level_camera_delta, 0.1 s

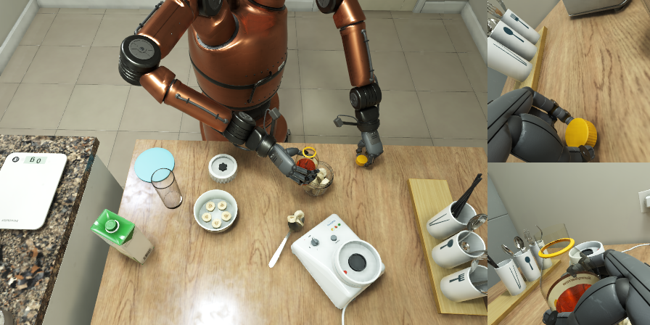R 177 732 429, 93 35 11, 14 -4 -99, 37, tips 12 16 103, 18 64 104, 3 67 104, -11 72 101. L 384 897 540, -1 100 -2, -42 2 91, 17, tips 13 -18 105, 13 -57 106, 5 -38 52, -8 -37 47. Camera 921, -1 86 51, 100 1 0

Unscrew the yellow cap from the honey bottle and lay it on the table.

R500499500500500500485t505544480i499475494m500485495r501491500 L499502500500500500485t501483496i502518494m500500500r500500500
